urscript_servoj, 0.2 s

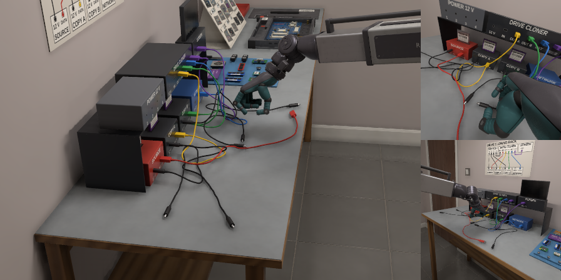R joints 16 77 126 39 -56 -33, 707 -54 76, -9 37 -93, 99 16 -3, 11, tips 18 27 104, 18 69 105, 6 36 87, -9 31 79, -18 32 70. Torso joints 697. Base. Camera 180 1363 777, 38 -80 -46, -91 -41 -4
servoj([0.2746, 1.3406, 0.126, 0.6758, -0.9763, -0.5818])
rq_move(226)
set_thumb([0.018, 0.027, 0.104])
set_index([0.018, 0.069, 0.105])
set_middle([0.006, 0.036, 0.087])
set_ring([-0.009, 0.031, 0.079])
set_little([-0.018, 0.032, 0.070])
set_torso([0.697])
set_base([0.000, 0.000, 0.0000])

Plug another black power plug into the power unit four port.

servoj([0.2790, 1.3233, 0.151, 0.7071, -1.0235, -0.6833])
set_thumb([0.017, 0.027, 0.105])
set_index([0.017, 0.068, 0.106])
set_middle([0.006, 0.037, 0.087])
set_ring([-0.009, 0.031, 0.078])
set_little([-0.017, 0.032, 0.071])
